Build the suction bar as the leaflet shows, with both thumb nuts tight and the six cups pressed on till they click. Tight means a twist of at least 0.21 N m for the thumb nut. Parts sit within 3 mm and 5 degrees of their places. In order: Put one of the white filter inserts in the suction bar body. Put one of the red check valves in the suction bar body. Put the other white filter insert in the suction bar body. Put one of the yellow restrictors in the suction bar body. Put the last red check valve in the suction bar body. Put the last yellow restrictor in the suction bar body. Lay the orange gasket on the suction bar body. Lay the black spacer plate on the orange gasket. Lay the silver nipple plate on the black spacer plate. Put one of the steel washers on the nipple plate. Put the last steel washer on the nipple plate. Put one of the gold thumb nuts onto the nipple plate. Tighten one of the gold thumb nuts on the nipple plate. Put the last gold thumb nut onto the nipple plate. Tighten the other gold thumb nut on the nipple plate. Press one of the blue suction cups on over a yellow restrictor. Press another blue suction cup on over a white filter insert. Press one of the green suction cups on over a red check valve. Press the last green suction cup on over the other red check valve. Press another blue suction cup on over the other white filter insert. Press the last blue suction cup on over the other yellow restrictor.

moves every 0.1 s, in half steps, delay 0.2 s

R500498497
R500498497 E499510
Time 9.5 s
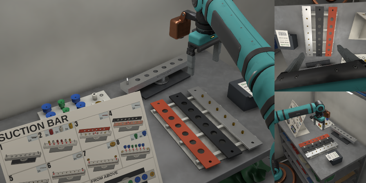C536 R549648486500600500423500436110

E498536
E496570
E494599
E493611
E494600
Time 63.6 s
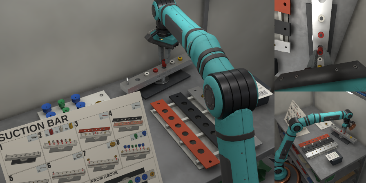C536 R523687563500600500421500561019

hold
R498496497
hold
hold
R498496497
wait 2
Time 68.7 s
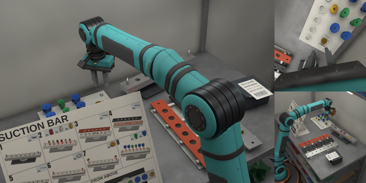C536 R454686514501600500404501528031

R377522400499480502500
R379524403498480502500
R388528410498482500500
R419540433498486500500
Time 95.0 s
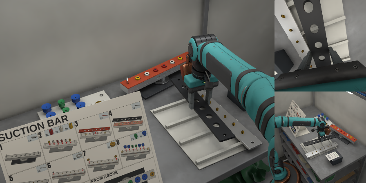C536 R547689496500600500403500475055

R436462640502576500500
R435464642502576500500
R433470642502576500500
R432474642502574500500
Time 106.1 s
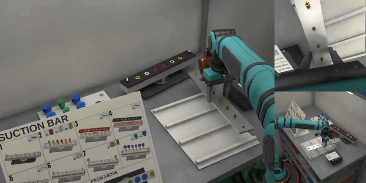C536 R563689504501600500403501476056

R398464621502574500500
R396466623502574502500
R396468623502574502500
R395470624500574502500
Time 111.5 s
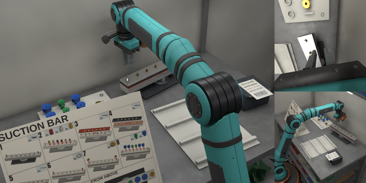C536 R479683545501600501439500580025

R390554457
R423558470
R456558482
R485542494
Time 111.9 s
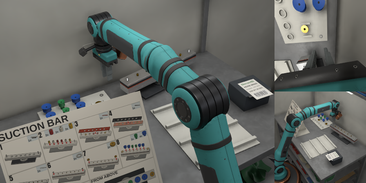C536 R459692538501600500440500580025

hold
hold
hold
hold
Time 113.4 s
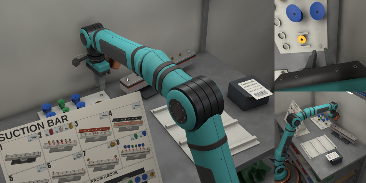C536 R455700537500600500440500580025

R501538498
R501526498
hold
hold
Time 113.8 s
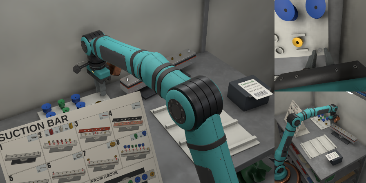C536 R455709537500600500440500580025

hold
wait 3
R501498498500500500497
hold
R501498498500500500497
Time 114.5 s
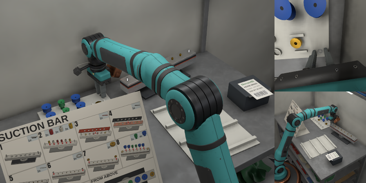C536 R455710537500600500440500580025

hold
R501498498500500500497
hold
R500498497500500500497
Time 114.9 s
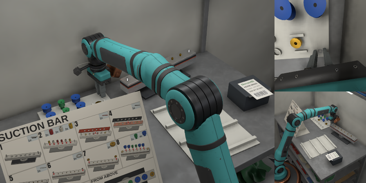C536 R455710537500600500440500580017

hold
R500498497500500500497
hold
hold
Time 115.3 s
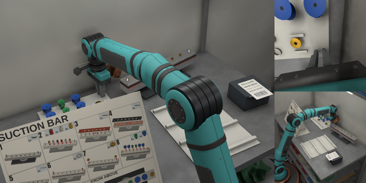C536 R455710537500600500440500580014

R501498498500500500496
R501498498500500500508
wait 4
R501468498
R502438497
R511404496
R525392494
R560394490
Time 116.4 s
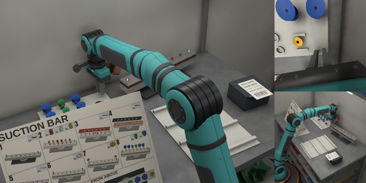C536 R455702537500600500440500580014

R594402485500498500500
R623412479
R631422478
R612452482
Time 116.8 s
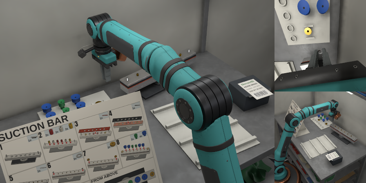C536 R468686535500600500440500580014

R581484486
R543502493500498497500
hold
R505498496
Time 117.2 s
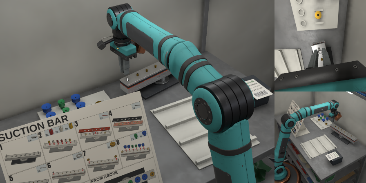C536 R483681533500600500439500579014

hold
hold
hold
hold
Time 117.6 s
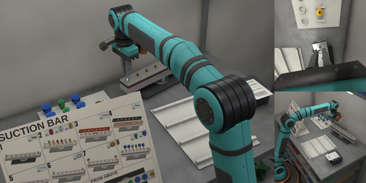C536 R484681533500600500439500579014

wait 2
R500500497500500500505
R497504498
R497508498
R497510498
R500512497
R500512497502500501500
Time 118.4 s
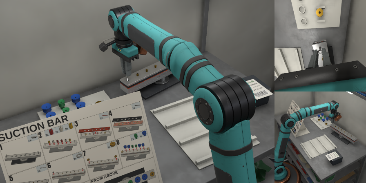C536 R483682533501600500439501579014

R500512497
R500510497
R500510497
R501512498
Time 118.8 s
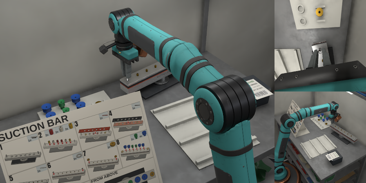C536 R483685533500600500439500579014

R501512498
R501512498
R500512497
R500512497
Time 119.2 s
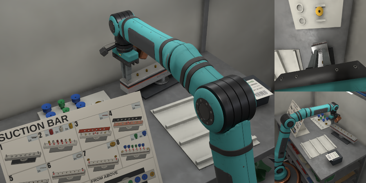C536 R483687533500600500439500579014

R500508497
hold
hold
hold
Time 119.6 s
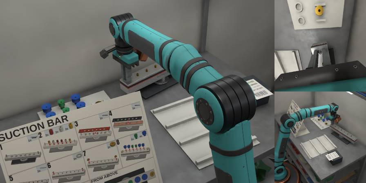C536 R483689533500600500439500579014

R501498498500500500510
hold
hold
hold
hold
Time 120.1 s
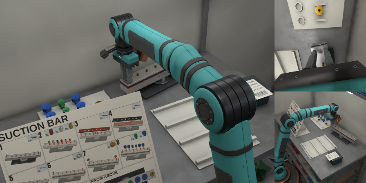C536 R483689533500600500439500579024

hold
R500474497
R500452497
R500432497
R501434496
R500454497
R500476497
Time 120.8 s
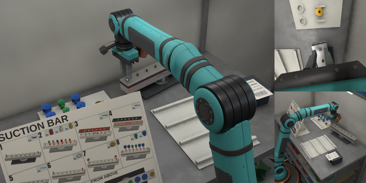C536 R483682533500600500439500579024

hold
hold
hold
B499496500
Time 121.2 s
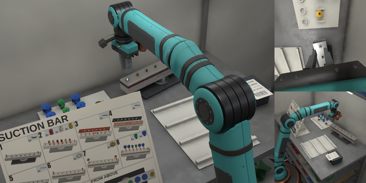C536 R483678533500600500439500579024

B497488500
B495479500
B493470500
B492462500
B490454501
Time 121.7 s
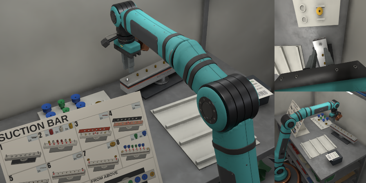C536 R488678535500600500439500579024

B488447500
B486440500
B485435500
B485431501
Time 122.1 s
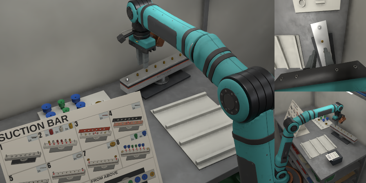C536 R505678544500600500439500579024

B484428500
B483426500
B483425500
B483425500
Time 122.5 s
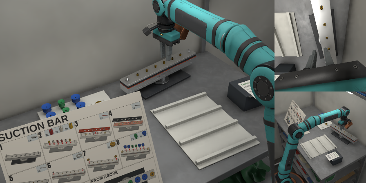C536 R530678557500600500439500579024

B484427500
B484430500
R500496497 B485433500
B486437500
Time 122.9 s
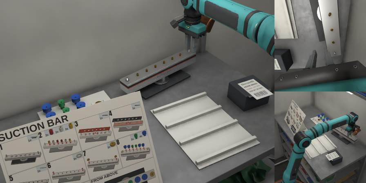C536 R557678571500600500439500579024

B487443501
B488451501
B490458500
B492466500
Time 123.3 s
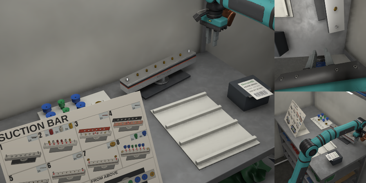C536 R579678582500600500438500579024

B495474500
B496483500
hold
hold
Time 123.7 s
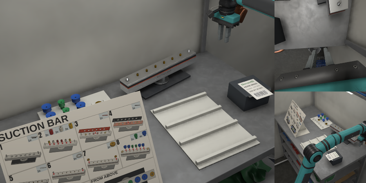C536 R591678588500600500438500579024

hold
hold
hold
hold
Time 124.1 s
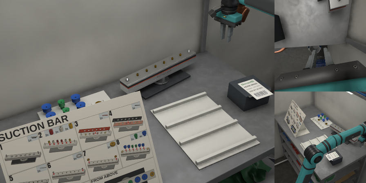C536 R592678588500600500438500579024

hold
R476498479500502500500
R448500459
R413502433500504500500
R392504417500506500476
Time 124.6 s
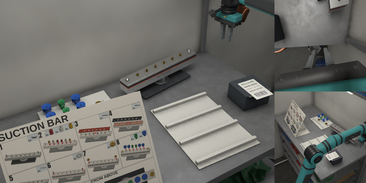C536 R591678587500600500439500579024

R379504408500508500500
R376504405500508500500
R375504404500506500500
R376504402499506502500
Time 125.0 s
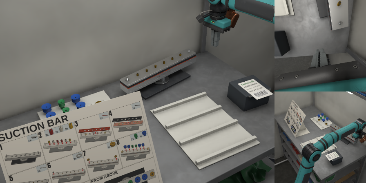C536 R573679575500600500442500581000

R375504403499506502500
R376504405499508502500
R376504405499508502500
R376506404499508502500
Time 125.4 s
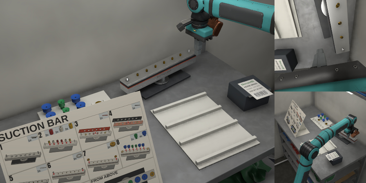C536 R552680559500600500445500583000

R376504404499506502500
R376504404500506500500
R377504406500506500500
R377506405499508502500
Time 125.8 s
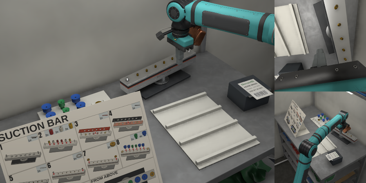C536 R532681543500600500448500586000

R376506407499508502500
R376506406499508502500
R376504406499508502500
R378504407499506502500
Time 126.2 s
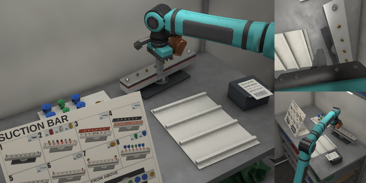C536 R511683528501600500452500588000

R379504407499506502500
R379504407499506502500
R377506407499508502500
R377504406499508502500
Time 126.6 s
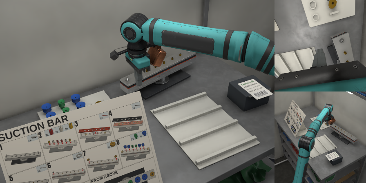C536 R490684513501600500456500590000

R377504406499508502500
R378506406499506502500
R376512410497506507500
R372522414494506515500
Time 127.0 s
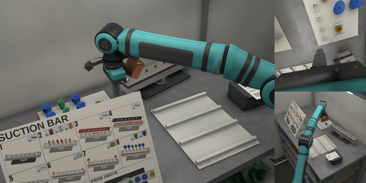C536 R469685497500600500460500592000

R366534421487506529500
R363546428483506541500
R362554436479506552500
R367560445478506556500
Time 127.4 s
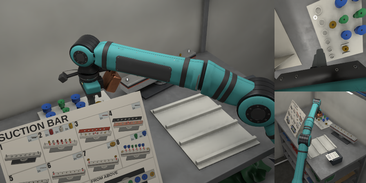C536 R447689483491600497463500593000

R397560460481504549500
R433554475487502536500
R468536488
hold
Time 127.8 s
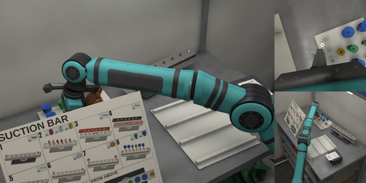C536 R426700474465593487466500594000

R500502500
hold
hold
hold
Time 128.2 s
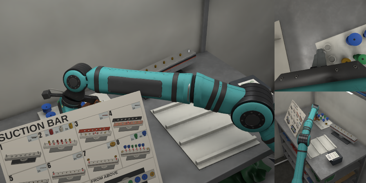C536 R424703473459590485466500594000

hold
hold
R504496501
R506496502
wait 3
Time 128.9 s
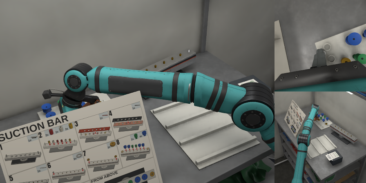C536 R424704473459590485466500594000

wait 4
R492504497
R485512495
R483516494
R489514496
R498508499
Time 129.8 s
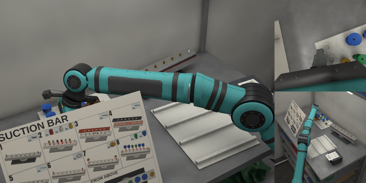C536 R422705473459590485466500594000

R502506501
R503506499
R503506499
hold
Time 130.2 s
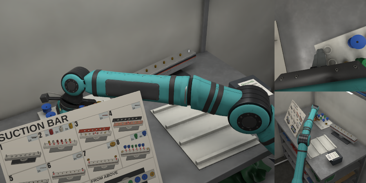C536 R421707473459590485466500594000

hold
hold
hold
hold
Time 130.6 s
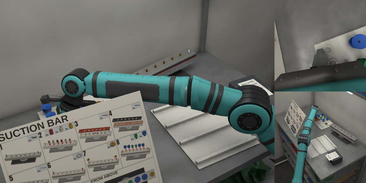C536 R421708473459590485466500594000

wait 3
R506498502
R508498503501500503500
R511498504
R512496502
R514496503500502500500
R514496503
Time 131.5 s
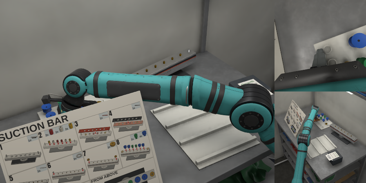C536 R422708473458590485466499594000

R515496505
R515496505
R515496505
R515496505
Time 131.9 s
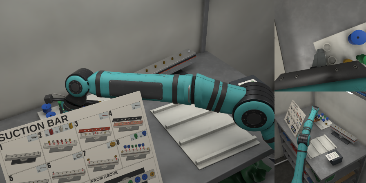C536 R424708474458590486466500594000

R515496505500498500500
R515496505
R515496505
R517496506
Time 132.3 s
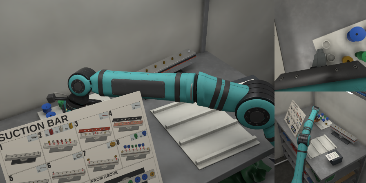C536 R426708475459590485466500594000

R517496506500498500500
R516496508
R514496507500496500500
R514496507500496500500
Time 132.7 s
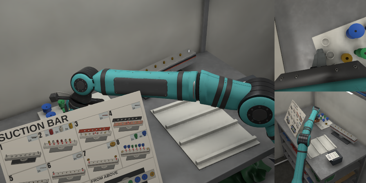C536 R428708476459590485465500594000

R517496506500496500500
R513496505500496500500
R510496502
hold
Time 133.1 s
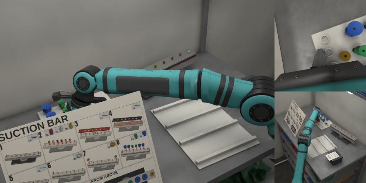C536 R430708477459590484463500593000

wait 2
R502496501
R501496503500502500500
R503496503
R507498505
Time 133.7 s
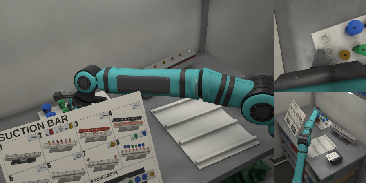C536 R431708477459590484462500593000

R509498506
R510496506
R513496505500502500500
R513496505
